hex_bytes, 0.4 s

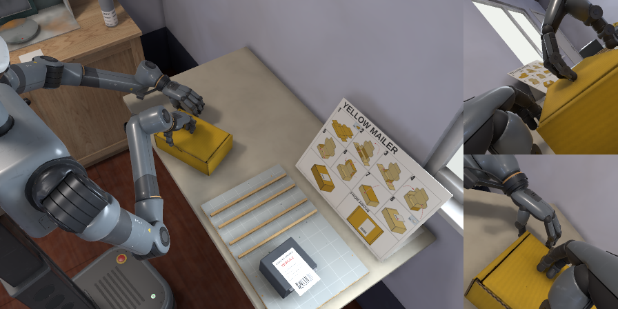R -186 1076 869, 0 100 0, 48 0 88, 68, tips 17 6 124, 28 90 124, 6 90 124, -16 83 121. L -152 1120 1007, 48 84 -26, -73 55 41, 47, tips 16 -14 123, 26 -78 124, 6 -78 125, -15 -79 121. Base. Camera 2019, 0 81 59, 100 0 0

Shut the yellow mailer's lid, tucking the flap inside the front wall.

80780687E85A7FB7FD4D58008008008027F08008007FC818800800800800800800800800800820800800800800800800800800800800800800800800800
